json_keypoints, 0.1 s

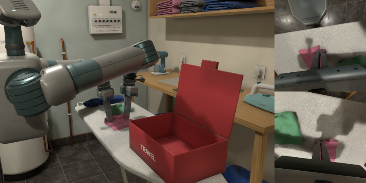R 551 129 907, -12 -2 -99, 0 -100 2, 5. L 455 133 905, 12 -4 -99, 0 100 -4, 5. Base. Camera 38 -1008 1369, 44 86 -25, 89 -46 -2
{"right": {"points": [566.2, 131.8, 1026.3, 551.2, 141.5, 907.0, 551.3, 117.0, 907.5]}, "left": {"points": [440.1, 137.6, 1024.2, 455.0, 145.0, 904.7, 454.9, 120.3, 905.8]}, "base": [0.0, 0.0, 0.000]}

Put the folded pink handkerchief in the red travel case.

{"right": {"points": [565.4, 131.7, 1044.3, 550.9, 141.4, 924.9, 551.0, 116.1, 925.5]}, "left": {"points": [439.6, 133.4, 1044.3, 454.3, 140.9, 924.9, 454.2, 118.6, 925.6]}, "base": [-0.1, 0.1, 0.001]}
